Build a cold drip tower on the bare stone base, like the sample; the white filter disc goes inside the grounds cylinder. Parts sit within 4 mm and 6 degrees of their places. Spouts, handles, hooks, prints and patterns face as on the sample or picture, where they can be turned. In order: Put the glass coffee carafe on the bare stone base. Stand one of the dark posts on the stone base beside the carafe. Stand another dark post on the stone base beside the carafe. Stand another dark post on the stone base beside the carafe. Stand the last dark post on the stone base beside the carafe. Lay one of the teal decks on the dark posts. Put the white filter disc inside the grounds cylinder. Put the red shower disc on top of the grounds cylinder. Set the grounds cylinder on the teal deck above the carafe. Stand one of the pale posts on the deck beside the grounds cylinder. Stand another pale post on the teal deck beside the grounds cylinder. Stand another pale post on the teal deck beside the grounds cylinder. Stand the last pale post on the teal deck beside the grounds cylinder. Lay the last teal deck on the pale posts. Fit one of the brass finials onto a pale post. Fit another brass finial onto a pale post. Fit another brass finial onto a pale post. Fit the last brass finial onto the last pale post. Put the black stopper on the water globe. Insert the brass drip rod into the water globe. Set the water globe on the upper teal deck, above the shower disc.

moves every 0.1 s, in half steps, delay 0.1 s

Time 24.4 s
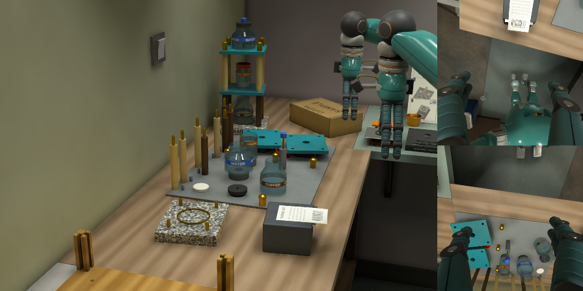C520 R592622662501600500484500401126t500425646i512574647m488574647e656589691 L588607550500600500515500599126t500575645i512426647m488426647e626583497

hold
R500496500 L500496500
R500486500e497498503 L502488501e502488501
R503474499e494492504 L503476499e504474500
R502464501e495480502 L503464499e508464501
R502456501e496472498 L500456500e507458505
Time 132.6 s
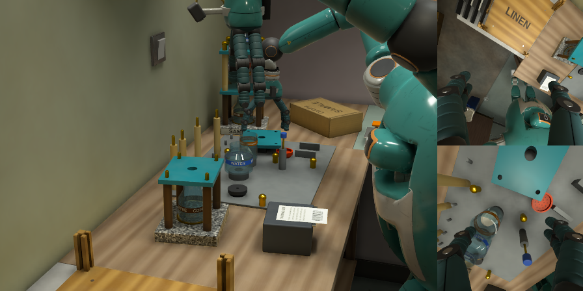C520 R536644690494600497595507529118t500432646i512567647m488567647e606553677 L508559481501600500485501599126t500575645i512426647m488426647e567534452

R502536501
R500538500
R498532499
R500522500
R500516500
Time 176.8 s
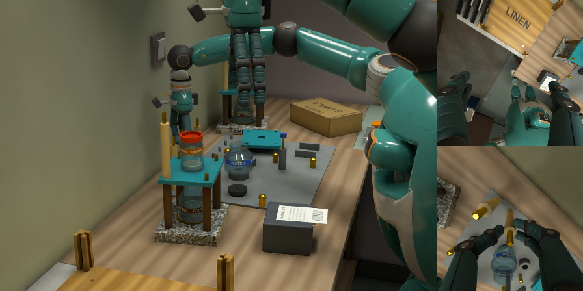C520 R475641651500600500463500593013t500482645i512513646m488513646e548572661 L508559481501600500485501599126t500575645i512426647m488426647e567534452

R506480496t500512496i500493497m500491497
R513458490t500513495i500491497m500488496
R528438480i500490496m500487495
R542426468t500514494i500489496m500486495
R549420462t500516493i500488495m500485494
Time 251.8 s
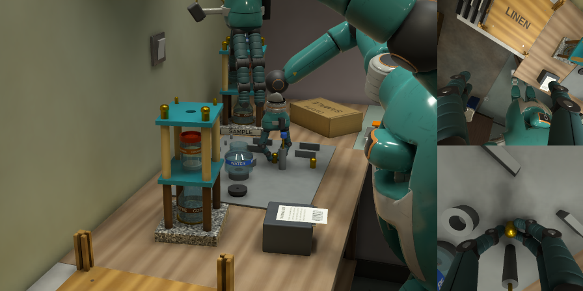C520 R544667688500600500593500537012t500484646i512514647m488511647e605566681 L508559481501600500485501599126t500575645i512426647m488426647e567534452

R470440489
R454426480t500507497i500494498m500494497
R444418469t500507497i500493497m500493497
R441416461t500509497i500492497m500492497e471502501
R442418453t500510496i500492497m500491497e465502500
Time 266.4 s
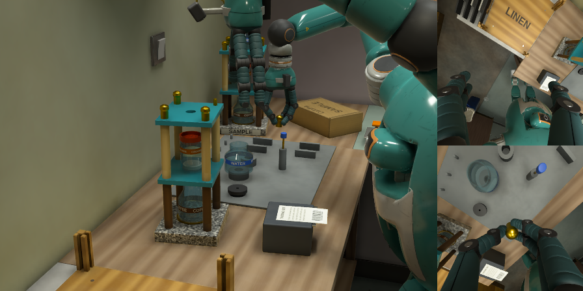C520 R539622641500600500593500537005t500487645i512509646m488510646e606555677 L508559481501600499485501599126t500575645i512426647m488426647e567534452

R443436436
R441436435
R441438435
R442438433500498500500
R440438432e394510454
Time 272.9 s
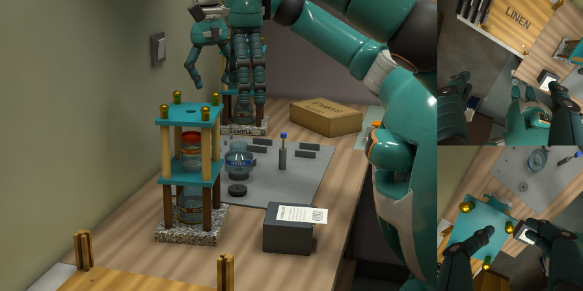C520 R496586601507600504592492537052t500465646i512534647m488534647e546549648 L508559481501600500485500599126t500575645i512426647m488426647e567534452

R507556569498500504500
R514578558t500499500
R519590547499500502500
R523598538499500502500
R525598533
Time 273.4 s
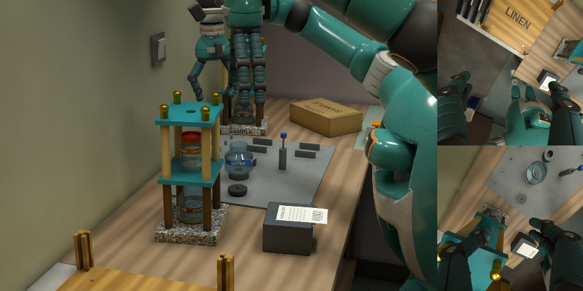C520 R497598618504600503593495537063t500459646i512540646m488540646e555556661 L508559481501600500485500599126t500575645i512426647m488426647e567534451

R525600528497500503500
R525600524
R526602520
R525602517499502502500
R526602516
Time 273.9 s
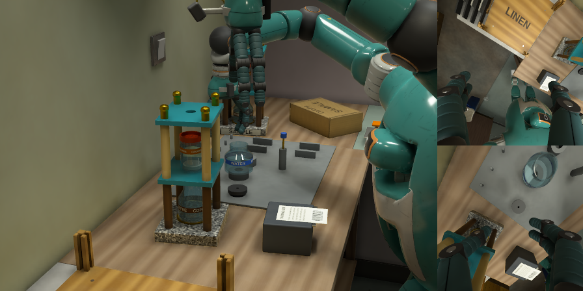C520 R505628627502600501593498537064t500459646i512540646m488540646e564563670 L508559481501600500485500599126t500575645i512426647m488426647e567534451

R527602514499500502500
R524600510
R522594510499500502500
R515572506
R509548504499500502500e494506499
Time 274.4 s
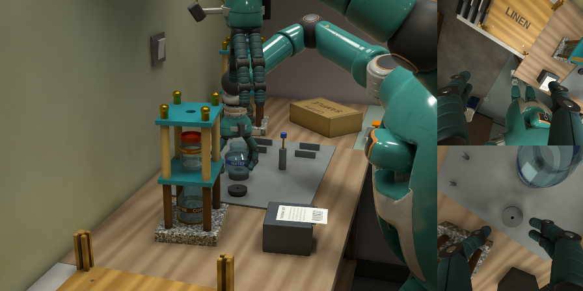C520 R512655630501600500593499537064t500459646i512540646m488540646e566569673 L508559481501600500485500599126t500575645i512426647m488426647e567534451

R502524501
hold
hold
R500500500
R500502500
R498514499
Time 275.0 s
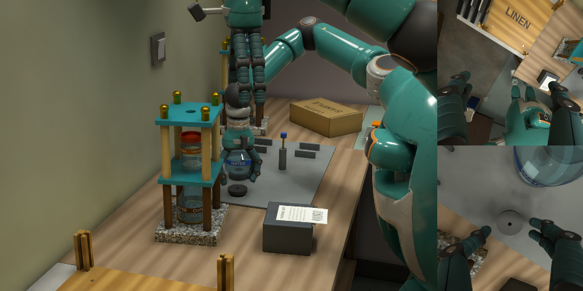C520 R513662631500600500593500537064t500459646i512540646m488540646e565570673 L508559481501600500485501599126t500575645i512426647m488426647e567534451

R498526499
R498530499
R498524499
R500514500
hold
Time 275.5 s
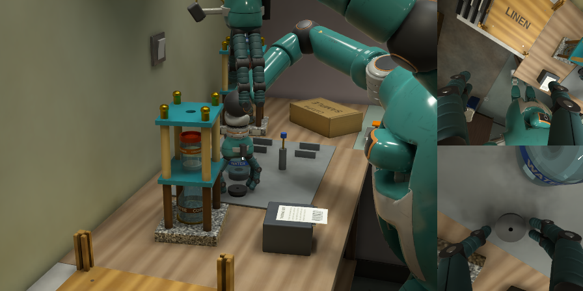C520 R512668630500600500593500537064t500459646i512540646m488540646e563573672 L508559481501600500485501599126t500575645i512426647m488426647e567534452

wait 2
Rt500505500i500495500m500495500
hold
Rt500505500i500495500m500495500
Rt500505500i500495500m500495500
Rt500505500i500495500m500495500
Rt500505500i500495500m500495500
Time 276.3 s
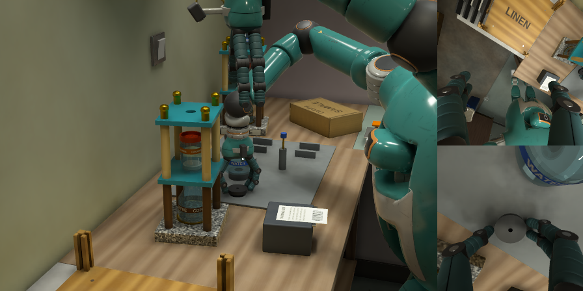C520 R513668630500600500593500537053t500464646i512535647m488535647e563573672 L508559481501600500485501599126t500575645i512426647m488426647e567534452

Rt500505500i500495500m500495500
Rt500501500i500495500m500499500
Rt500508498i500495499m500495499
Rt500517495i500489497m500488497
Rt500524492i500484496m500483496
Ri500484496m500483496
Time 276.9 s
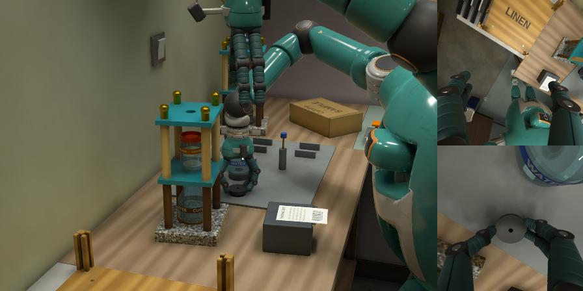C520 R512668630500600500593500537044t500469645i512530646m488531646e563573672 L508559481501600500485501599126t500575645i512426647m488426647e567534452

Ri500483496m500482496
hold
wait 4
R500478500
R499454502
R501428513
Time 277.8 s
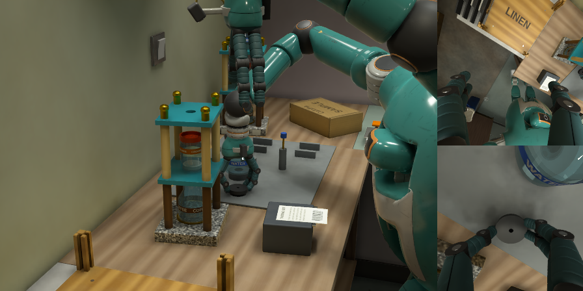C520 R512666630500600500593500537043t500470645i512530646m488531646e563572672 L508559481501600500485501599126t500575645i512426647m488426647e567534451

R503412528
R502408545
R501414557
R503430564
R503448564
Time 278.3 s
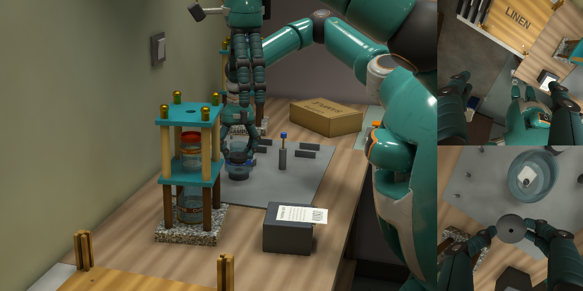C520 R513644639500600500593500537043t500470645i512530646m488531646e575565676 L508559481501600500485500599126t500575645i512426647m488426647e567534452

R503476549
R501498529
R499506513
R498504504
hold
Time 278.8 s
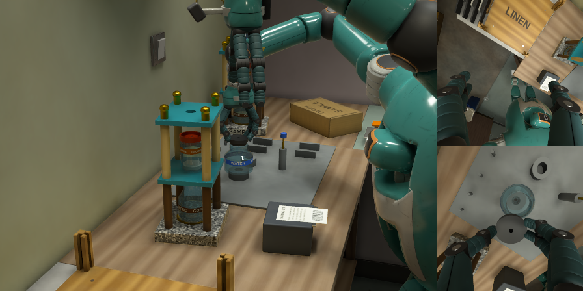C520 R513638650500600500593500537043t500470645i512530646m488531646e581564678 L508559481501600500485501599126t500575645i512426647m488426647e567534451

hold
R503502514
R502504531
R502508540499500497500
R501512542
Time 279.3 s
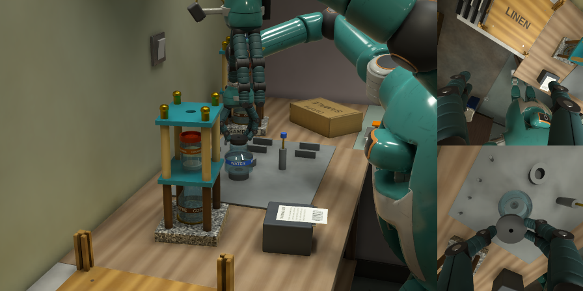C520 R514639654500600500593500537043t500470645i512530646m488531646e582564678 L508559481501600500485501599126t500575645i512426647m488426647e567534452

R502516529
R502516516
R500518504
R499516502
R500510500501500498500
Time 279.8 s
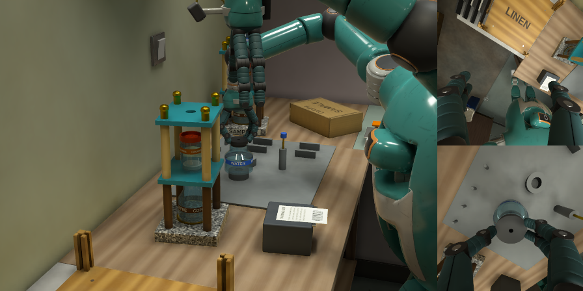C520 R514643660501600500593499537043t500470645i512530646m488531646e583564678 L508559481501600500485501599126t500575645i512426647m488426647e567534452

hold
hold
hold
R500508500
R500510500
R500510500
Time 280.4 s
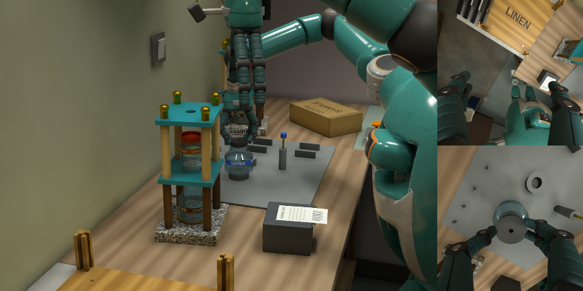C520 R514644660502600500593498537043t500470645i512530646m488531646e582564678 L508559481501600500485500599126t500575645i512426647m488426647e567534451

hold
hold
hold
R500516500
R502526501t500521494i500483495m500481495
R502524501
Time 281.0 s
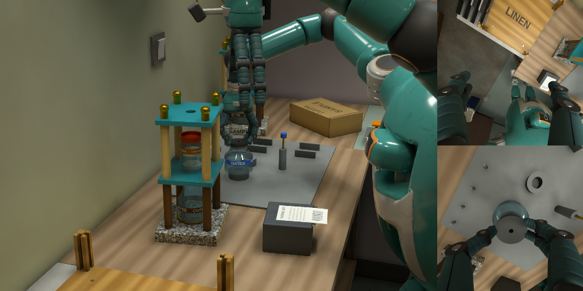C520 R514644660502600500593498537043t500470645i512530646m488531646e582565678 L508559481501600500485500599126t500575645i512426647m488426647e567534452

Rt500522493i500484496m500482496
hold
hold
R502528501
R502532501
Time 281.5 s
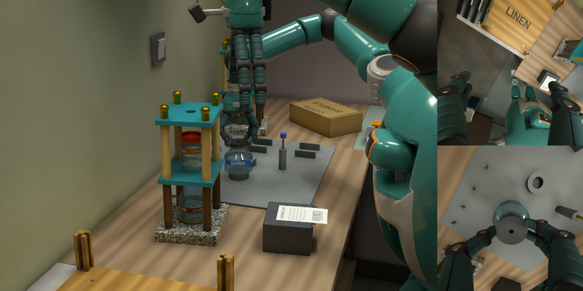C520 R514645660501600500593499537042t500471644i512530646m488531646e582565678 L508559481501600500485500599126t500575645i512426647m488426647e567534451

R502532501
hold
R504532502
hold
R504530502
R502522501
R500512500
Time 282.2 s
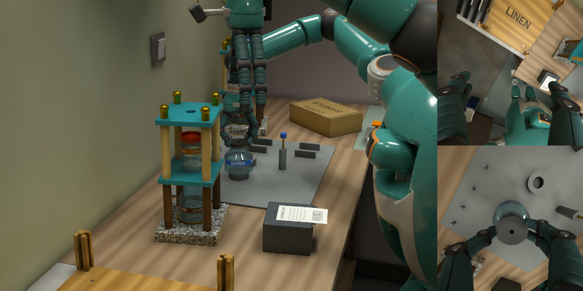C520 R514645660501600500593499537042t500471644i512530645m488531646e582565678 L509559481501600500485500599126t500575645i512426647m488426647e567534451

R500508500
R500504500t500516496i500487498m500486498
Rt500505499i500495499m500495499
Rt500499500i500501500m500501500
Rt500498500i500502500m500502500
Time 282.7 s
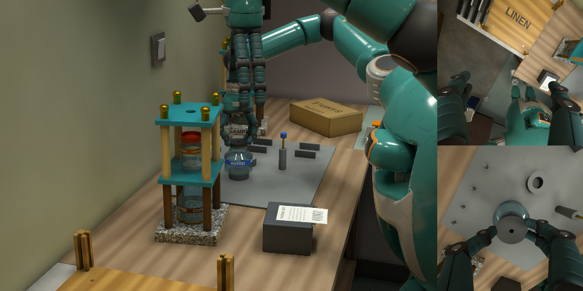C520 R514644660502600500593498537044t500470644i512531646m488532646e582565678 L508559481501600500485501599126t500575645i512426647m488426647e567534451

Rt500497500i500503500m500503500
Rt500497500i500504500m500504500
Rt500493500i500506500m500505500
Rt500494501i500504501m500503501
hold
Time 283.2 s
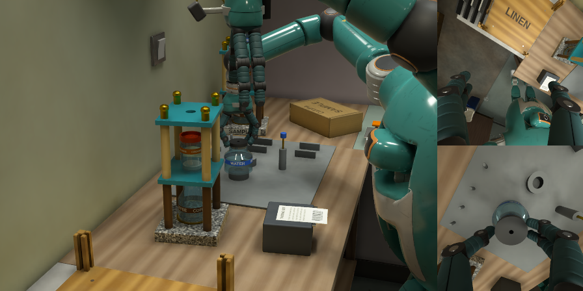C520 R514645660502600500593498537053t500465644i512535646m488536646e582565678 L508559481500600500485501599126t500575645i512426647m488426647e567534452

hold
hold
hold
R500484500t500508500i500492500m500491500
R504466502t500512500i500488500m500488500
R518458508t500512500i500488500m500488500
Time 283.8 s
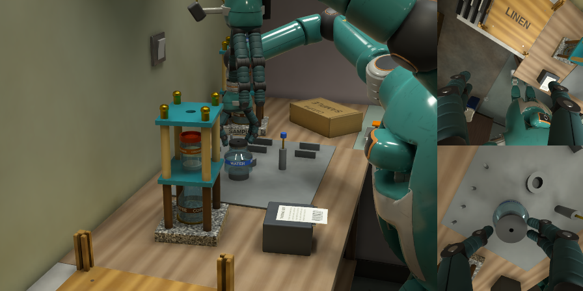C520 R514643660502600500593498537052t500465646i512534647m488534647e582565678 L508559481501600500485501599126t500575645i512426647m488426647e567534452

R537460516t500511500i500488500m500489500
R559464526499500502500t500506499i500495499m500495499e570492511
R579472534t500503500i500497500m500496500
R591482537t500504499i500496499m500496499
R594494539500500500500t500511497i500491498m500491498
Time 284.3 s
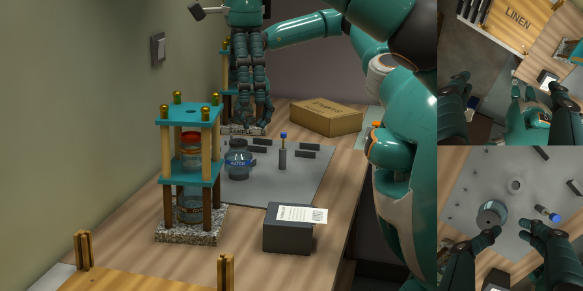C520 R528633666500600500593500537028t500477645i512523646m488522647e598562680 L508559481500600500485500599126t500575645i512426647m488426647e567534452

R586504537t500503499i500498499m500497499
R577514533t500507498i500495499m500494498
R553522523t500495502i500503501m500504501e552502490
R528524512
R509516504500500500500
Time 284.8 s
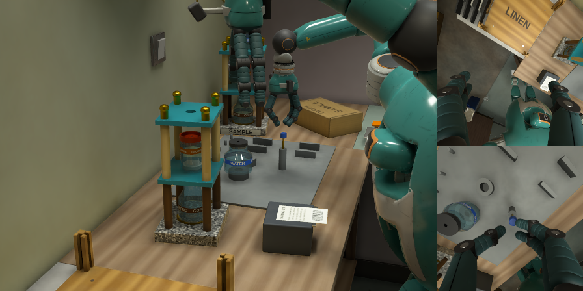C520 R547635674500600500593500537015t500484643i512517645m488516645e620561678 L508559481501600500485500599126t500575645i512426647m488426647e567534452

Ri500502501
R500502500
hold
R500502500
R498514499
R497526497
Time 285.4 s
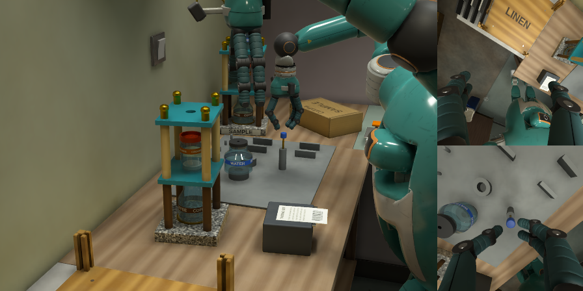C520 R548637674500600500593500537025t500479645i512521647m488521646e621561677 L508559481501600500485501599126t500575645i512426647m488426647e567534451

R499530497
R500526500
R500516500
hold
hold
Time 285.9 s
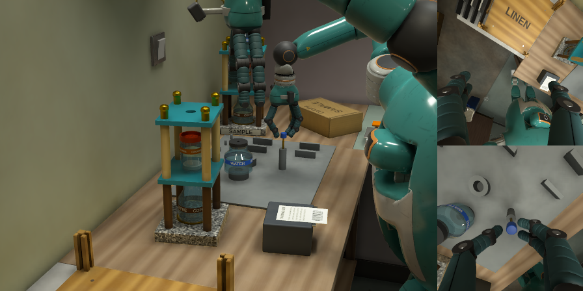C520 R548643674500600500593500537025t500479645i512521647m488521646e619561678 L508559481501600500485501599126t500575645i512426647m488426647e567534451

hold
Rt500505500i500495500m500496500
hold
Ri500495500m500496500
Rt500505500i500495500m500496500
Rt500505500i500495500m500496500
Ri500495500m500496500
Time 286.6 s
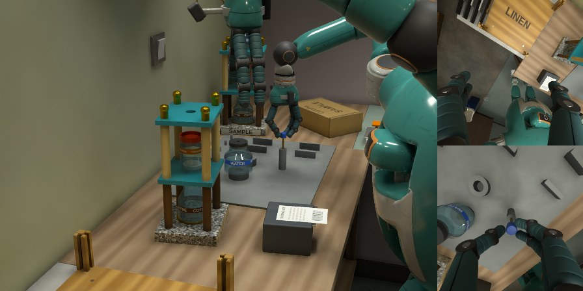C520 R548643674500600500593500537014t500484645i512515647m488516646e619561678 L508559481501600500485501599126t500575645i512426647m488426647e567534451

Rt500499500i500499499m500496500
Ri500500499m500495500
Rt500503499i500497499m500499500
Rt500508498i500494499m500498499
Rt500509497i500494498
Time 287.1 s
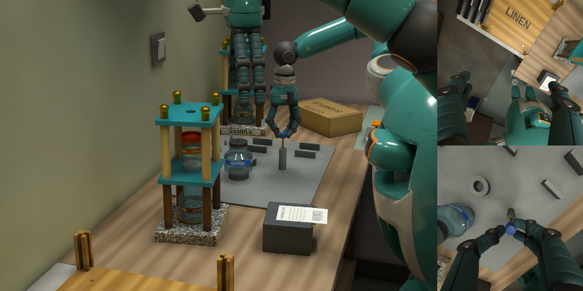C520 R548643674500600500593500537011t500484646i512514647m488512647e619561678 L508559481501600500485501599126t500575645i512426647m488426647e567534451

Rt500509497i500493498m500496498
Ri500492497m500495498
hold
hold
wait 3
R500482500
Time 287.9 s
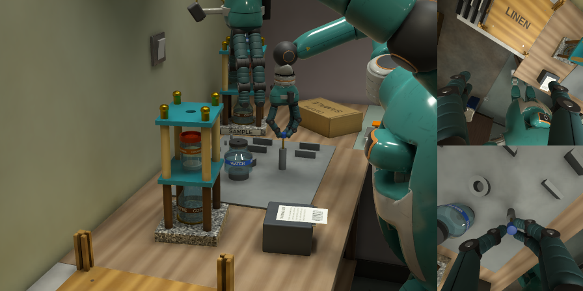C520 R548643674500600500593500537009t500487646i512513647m488513646e619561678 L508559481501600500485501599126t500575645i512426647m488426647e567534451

R500462500
R500448500e516504498
R502444501e513506499
R502444501
R500444500
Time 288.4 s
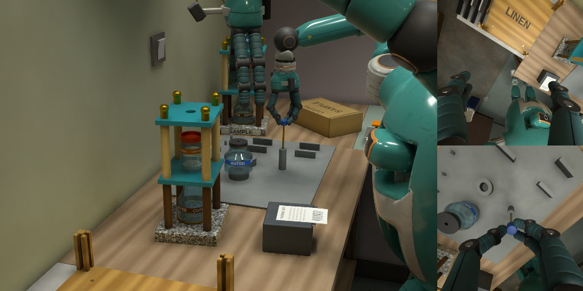C520 R548632674500600500593500537009t500487646i512513647m488513646e622561677 L508559481501600500485501599126t500575645i512426647m488426647e567534451

R500444500
R496444498
R482448492
R461454485e457502510
R433464473e428504515
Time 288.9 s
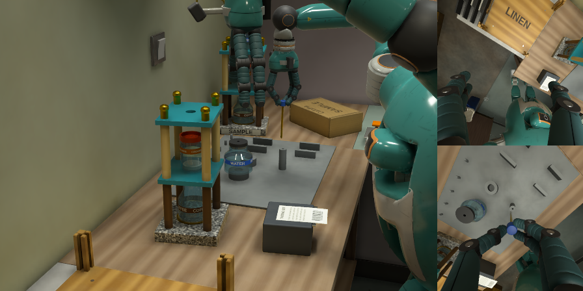C520 R547618673500600500593500537009t500487646i512513647m488513646e621560677 L508559481501600500485501599126t500575645i512426647m488426647e567534452

R413472464
R408480460
R413488460
R430494470
R454498480
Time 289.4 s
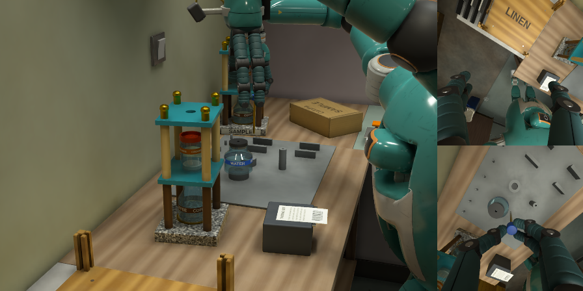C520 R523611663500600499593500537009t500487646i512513647m488513646e598560679 L508559481501600499485501599126t500575645i512426647m488426647e567534452

R478500490
hold
hold
hold
R487502494502500501500
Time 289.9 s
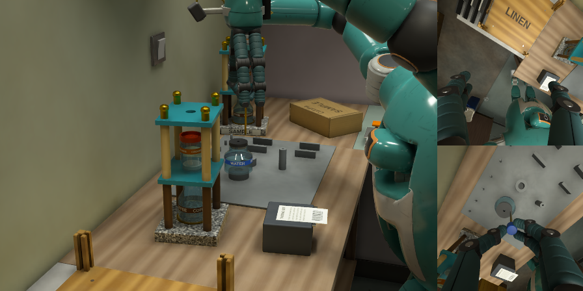C520 R519611662500600500593500537009t500487646i512513647m488513646e591561679 L508559481501600500485501599126t500575645i512426647m488426647e567534452

R474506489503500499500
R472512488
R479516493
R490518498
R498518499
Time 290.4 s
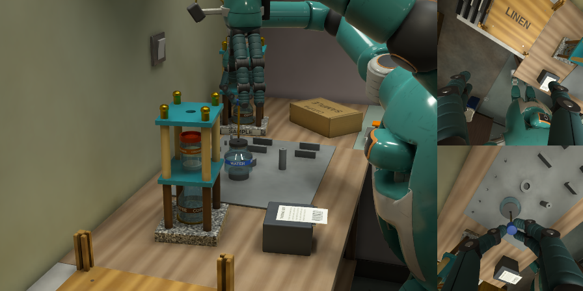C520 R513614660501600501593499537009t500487646i512513647m488513646e586561678 L508559481501600500485501599126t500575645i512426647m488426647e567534451

R502518501
R500516500
R500510500
Ri500491496m500495498
Rt500509497i500490496m500494498
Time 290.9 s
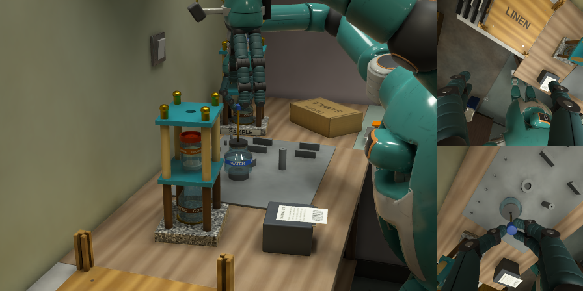C520 R514617660500600501593499537008t500487646i512513647m488513646e586562678 L508559481501600500485500599126t500575645i512426647m488426647e567534451

Rt500510496i500489496
R500506500m500493498
R500520500
R500538500
R502552501
R500562500
R500566500
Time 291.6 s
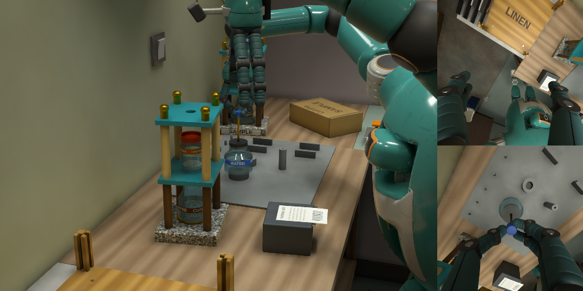C520 R514624660500600501593499537008t500487645i512512647m488512646e586562678 L508559481501600500485500599126t500575645i512426647m488426647e567534452

R500564500
R502556501
R500544500
R500526500
R500512500
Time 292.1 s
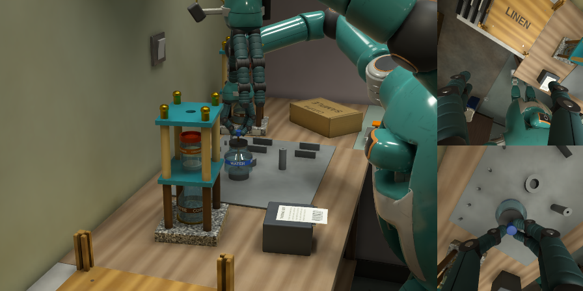C520 R514637660500600501593499537008t500487645i512512647m488512646e584563678 L508559481501600500485501599126t500575645i512426647m488426647e567534452

hold
hold
R500514500t500512495i500488495m500492497
R500522500t500516492i500484493m500489495
R502518501t500517492
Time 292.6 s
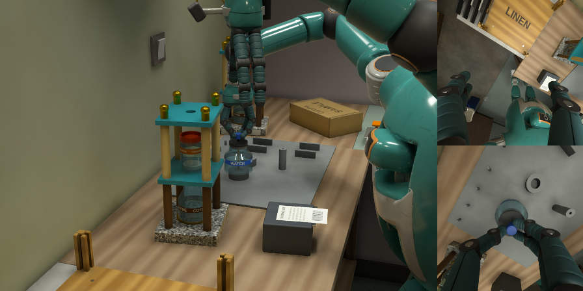C520 R514640660500600501593499537008t500487645i512512647m488512646e584564678 L508559481501600500485500599126t500575645i512426647m488426647e567534452

Ri500484493m500488495
hold
hold
R500502500501500498500
R499500502t500513495i500487495m500491497
Rt500504499i500496499m500497499
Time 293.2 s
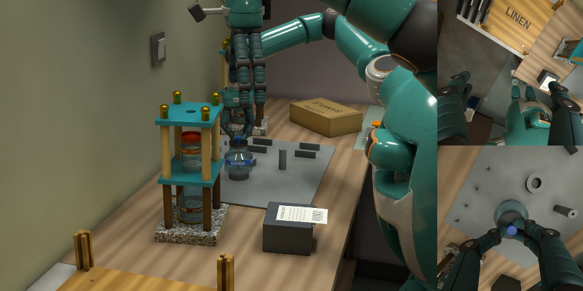C520 R514641660501600501593499537007t500488645i512512646m488512646e583564678 L508559481501600500485500599126t500575645i512426647m488426647e567534452

R500500500t500499500i500501500m500501500
Rt500498500i500502500m500502500
R500500500t500497500i500503500m500503500
Rt500496500i500504500m500504500
Rt500493500i500506500m500507500
Rm500505500
Ri500503500
